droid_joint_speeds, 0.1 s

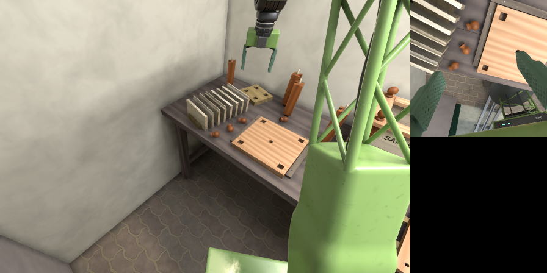R joints -10 23 96 0 61 13, 788 128 323, 0 0 -100, -5 -100 0, 97. Torso joints 511. Base. Camera 20 209 674, 69 12 -71, 17 -99 0

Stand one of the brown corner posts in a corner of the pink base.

[0.29, -0.08, 0.21, 0.00, -0.13, 0.06, 0.09, 0.000, 0.000, 0.000, 0.00]
